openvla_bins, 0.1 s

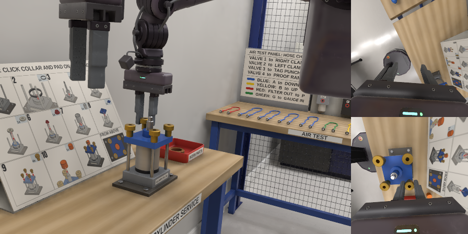R -74 8 937, -8 97 21, -89 -16 42, 23. L -121 -57 520, -8 97 21, -54 -22 81, 62. Base. Camera 358, 8 -97 -21

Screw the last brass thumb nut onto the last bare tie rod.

128 128 128 125 170 137 1 128 128 128 128 128 128 143 128 128 128
